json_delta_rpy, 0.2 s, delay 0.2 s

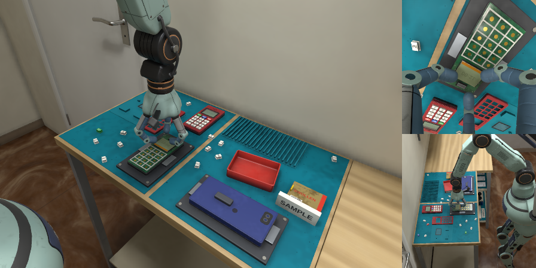R 417 -4 43, 1 0 -100, -2 100 0, 39, tips 0 -27 133, 24 13 132, -24 14 133. Base. Camera 34 -376 471, 66 44 -61, 58 -81 4

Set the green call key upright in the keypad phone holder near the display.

{"arm": {"position": {"x": -10.8, "y": 45.0, "z": 1.1}, "rotation": {"roll": 0.3, "pitch": 0.2, "yaw": 6.6}, "grip": 0.17, "thumb": {"thumb_x": 0.0, "thumb_y": 0.7, "thumb_z": -1.1}, "index": {"index_x": -3.6, "index_y": -2.1, "index_z": -1.0}, "middle": {"middle_x": 3.2, "middle_y": -2.0, "middle_z": -2.1}}}
